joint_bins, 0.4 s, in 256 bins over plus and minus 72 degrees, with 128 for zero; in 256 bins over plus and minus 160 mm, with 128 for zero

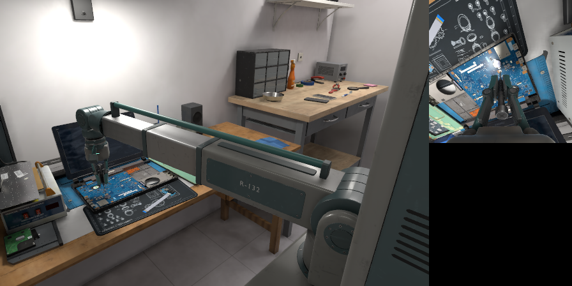R joints -12 92 163 165 0 -94 38, 811 165 84, -3 0 -100, 43 90 -1, 10. Torso joints 543. Base. Camera -76 458 576, 67 -63 -38, -68 -73 1

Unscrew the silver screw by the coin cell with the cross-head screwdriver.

128 128 128 127 128 128 97 1 128 128 128 128
